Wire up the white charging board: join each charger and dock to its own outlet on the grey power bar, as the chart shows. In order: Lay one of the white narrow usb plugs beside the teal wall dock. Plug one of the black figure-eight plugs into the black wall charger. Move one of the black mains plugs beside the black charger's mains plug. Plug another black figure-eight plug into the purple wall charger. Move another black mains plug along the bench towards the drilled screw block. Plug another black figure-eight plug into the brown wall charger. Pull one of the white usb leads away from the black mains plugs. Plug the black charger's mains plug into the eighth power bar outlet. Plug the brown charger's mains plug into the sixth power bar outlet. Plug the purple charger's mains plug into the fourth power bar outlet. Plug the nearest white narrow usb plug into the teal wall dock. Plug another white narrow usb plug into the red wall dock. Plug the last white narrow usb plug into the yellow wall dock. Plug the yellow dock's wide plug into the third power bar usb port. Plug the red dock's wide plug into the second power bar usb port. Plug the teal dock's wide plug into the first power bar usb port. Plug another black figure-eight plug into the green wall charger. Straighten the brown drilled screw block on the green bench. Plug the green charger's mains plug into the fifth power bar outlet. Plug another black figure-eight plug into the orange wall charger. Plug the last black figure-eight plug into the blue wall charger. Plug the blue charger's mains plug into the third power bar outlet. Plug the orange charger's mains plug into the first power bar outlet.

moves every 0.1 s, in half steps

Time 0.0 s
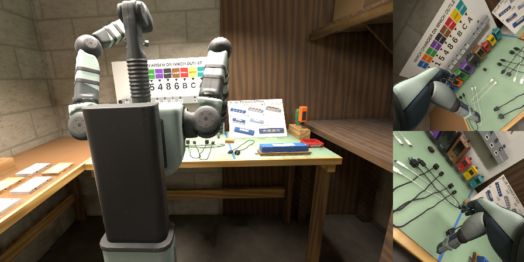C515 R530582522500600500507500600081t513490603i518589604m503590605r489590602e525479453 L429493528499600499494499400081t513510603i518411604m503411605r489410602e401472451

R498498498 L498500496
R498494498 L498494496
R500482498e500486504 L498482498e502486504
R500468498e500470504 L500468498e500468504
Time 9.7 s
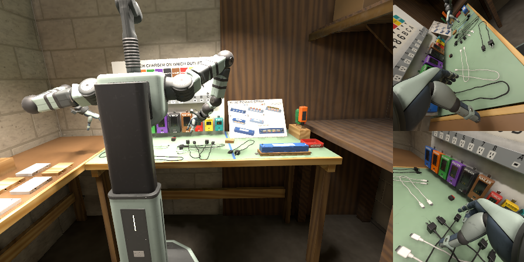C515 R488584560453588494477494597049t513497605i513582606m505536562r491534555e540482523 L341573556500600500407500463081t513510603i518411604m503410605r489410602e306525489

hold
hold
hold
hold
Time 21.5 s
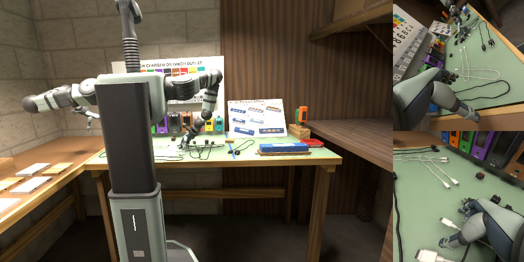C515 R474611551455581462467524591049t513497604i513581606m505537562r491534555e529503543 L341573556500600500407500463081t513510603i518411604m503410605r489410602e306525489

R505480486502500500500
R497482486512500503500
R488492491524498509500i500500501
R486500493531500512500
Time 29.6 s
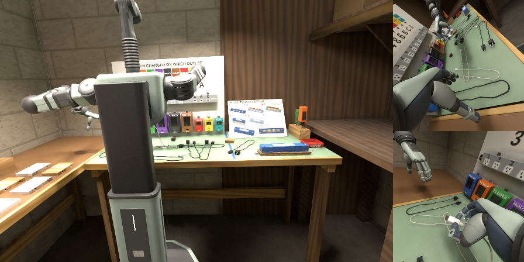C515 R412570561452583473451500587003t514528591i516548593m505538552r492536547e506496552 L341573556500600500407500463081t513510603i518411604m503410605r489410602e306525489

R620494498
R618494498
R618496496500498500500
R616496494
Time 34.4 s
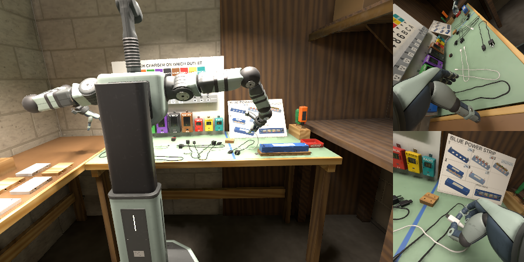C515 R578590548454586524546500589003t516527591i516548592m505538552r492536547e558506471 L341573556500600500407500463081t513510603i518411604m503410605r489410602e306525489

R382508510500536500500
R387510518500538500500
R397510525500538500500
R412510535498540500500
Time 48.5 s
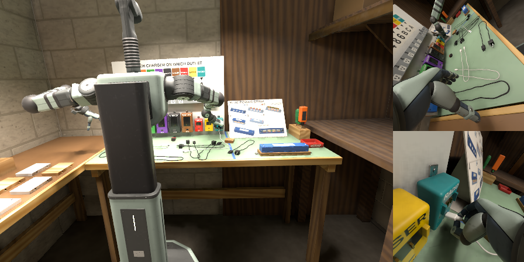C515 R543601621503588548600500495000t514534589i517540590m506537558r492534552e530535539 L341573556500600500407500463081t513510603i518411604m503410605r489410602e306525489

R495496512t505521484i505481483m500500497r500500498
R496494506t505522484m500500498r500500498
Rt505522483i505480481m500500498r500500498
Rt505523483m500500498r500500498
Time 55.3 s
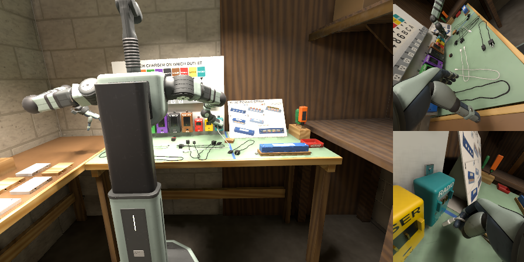C515 R542600618503587549600500495000t511550585i520524579m506538553r492536547e533534536 L341573556500600500407500463081t513510603i518411604m503410605r489410602e306525489

R498496466t507506494i500501502
R498496468t506502497i499504504m500500499r500501499
R500494466t506499500i499507506
R500494466
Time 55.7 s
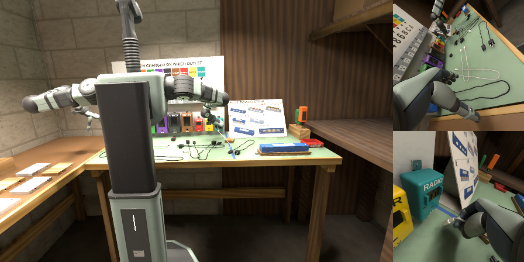C515 R542599610503587549600500495000t510549585i519524580m506538552r492537546e537534533 L341573556500600500407500463081t513510603i518411604m503410605r489410602e306525489

R500496468
R499498480r500499501
Rm500500501
R500498498
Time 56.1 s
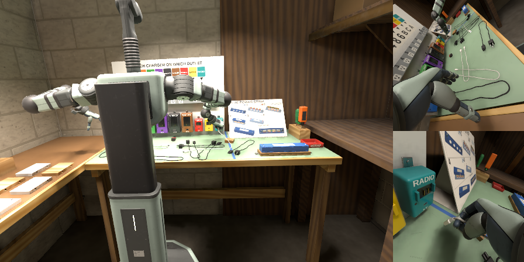C515 R542599606503587548600500495000t510548586i520525580m506538552r492536546e539534531 L341573556500600500407500463081t513510603i518411604m503410605r489410602e306525489

hold
hold
hold
hold
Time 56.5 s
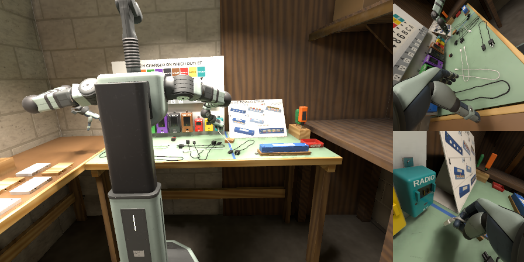C515 R542598606503587548600500495000t510548586i520525580m506538553r492536547e539534531 L341573556500600500407500463081t513510603i518411604m503410605r489410602e306525489

R498510494
R493522490
R489528487
R489526489
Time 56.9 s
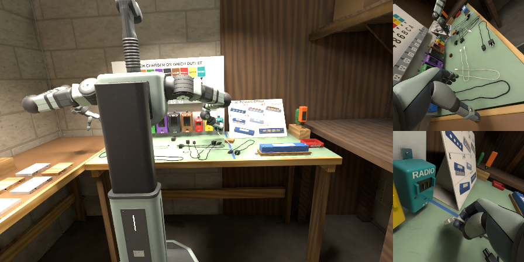C515 R540602605503587548600500495000t510548586i520525580m506538553r492536547e538536530 L341573556500600500407500463081t513510603i518411604m503410605r489410602e306525489

R489526489
R491526486
R493526484
R497524484
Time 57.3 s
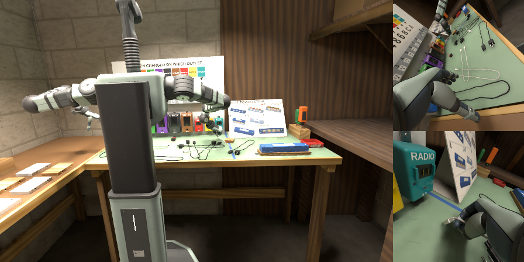C515 R538608603503587548600500495000t510548586i520525580m506538553r492536547e538538530 L341573556500600500407500463081t513510603i518411604m503410605r489410602e306525489

R497524484e501516490
R499524484
R497524480t506502497i499505505
R497520478t506504496i499504504
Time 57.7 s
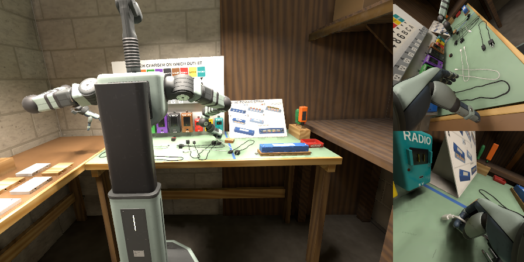C515 R538613600503588548600500495000t510548586i520525580m506538553r492536547e538541528 L341573556500600500407500463081t513510603i518411604m503410605r489410602e306525489

R497520476t507506494i499502503
R499518478t507507493i499501502
R499512484t508509491i500499500
Rt508510490i500498499
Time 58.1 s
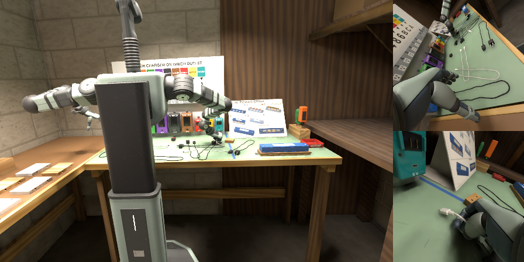C515 R537617596503588548600500495000t511550585i520524579m506538553r492536547e539542526 L341573556500600500407500463081t513510603i518411604m503410605r489410602e306525489

hold
R500498498
Ri501499500
Rt508509491
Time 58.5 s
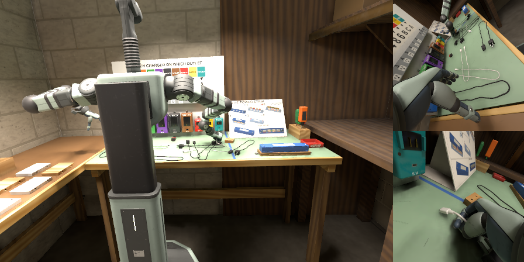C515 R537617596503587548600500495000t511550584i519523579m506538553r492536547e539542526 L341573556500600500407500463081t513510603i518411604m503410605r489410602e306525489

hold
hold
hold
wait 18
Rt507508491i500501500m500499500
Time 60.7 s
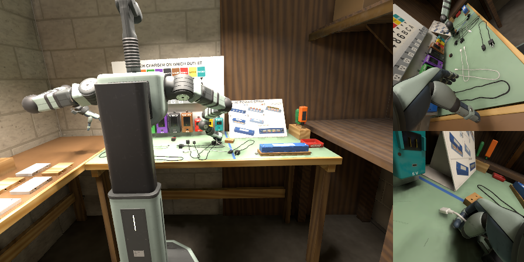C515 R537617596503587548600500495000t511550585i520523579m506538553r492536547e539542526 L341573556500600500407500463081t513510603i518411604m503410605r489410602e306525489

Rt505500497i498510506m500499503r500499503
Rt504483504i496522511m500498506r500499505
Rt503473506i495530512m499499508r500498508
Rt503474506
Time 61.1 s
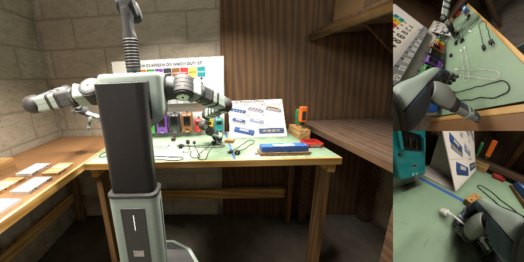C515 R537616596503587549600500495000t509537588i518537583m505536559r492534553e539542526 L341573556500600500407500463081t513510603i518411604m503410605r489410602e306525489

Rt504478504m500500504
Rt504488502i497515505m500500502
Rt502492501
hold
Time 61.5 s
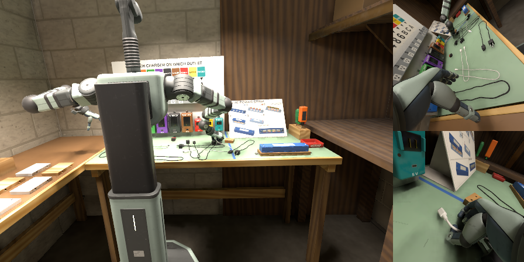C515 R537616596503587548600500495012t514521590i514557591m505537562r492534555e539542526 L341573556500600500407500463081t513510603i518411604m503410605r489410602e306525489

Rt501495501
hold
hold
Rt499500500i500499500
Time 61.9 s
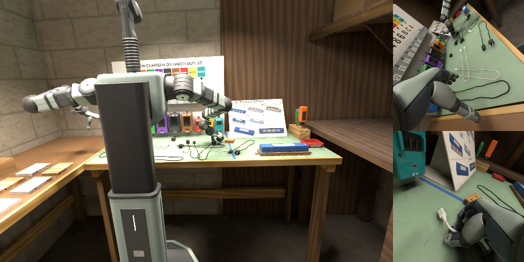C515 R537616596503587548600500495016t515518590i514557591m505537562r492534555e539542526 L341573556500600500407500463081t513510603i518411604m503410605r489410602e306525489

Rt499505499i501496499m500500499r500500499
Rt499508498i501493498m500500497r500500497
R502498498t499509497i501493497
R502492498t499499501i499504501m500500501r500500501
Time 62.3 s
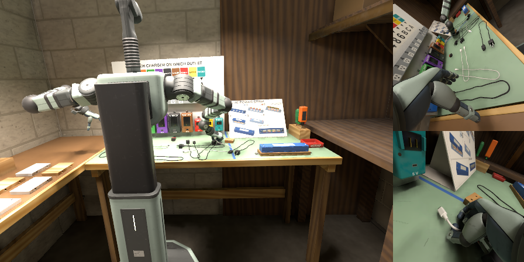C515 R537617596503588548600500495006t514525589i515551589m505537560r492534553e539542526 L341573556500600500407500463081t513510603i518411604m503410605r489410602e306525489

R502484500m500500502
R500476498504500500500
R494470496514500499500m500500501
R488466495522500501500m500500501
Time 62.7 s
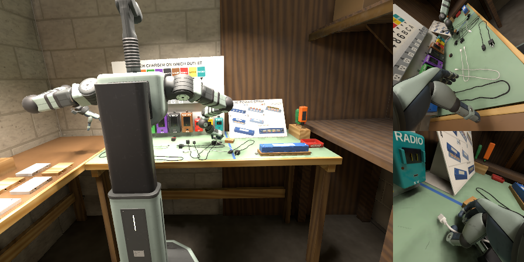C515 R536611596503584554600500495013t514521591i514558591m505536562r492534555e541541525 L341573556500600500407500463081t513510603i518411604m503410605r489410602e306525489

R484464495526500501500
R488468495524500499500
R492482496514500499500
R498494498
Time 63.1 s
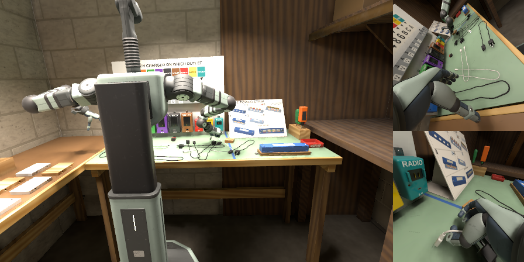C515 R534606596503577564600500495013t514521591i514558591m505536562r492534555e543539522 L341573556500600500407500463081t513510603i518411604m503410605r489410602e306525489

hold
hold
hold
hold
R500498498
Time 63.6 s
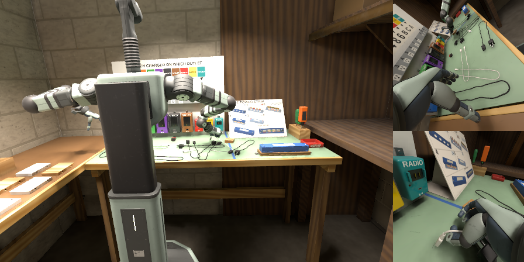C515 R534606596503577564600500495013t514521591i514558591m505536562r492534555e543539522 L341573556500600500407500463081t513510603i518411604m503410605r489410602e306525489

R500498500
hold
hold
hold
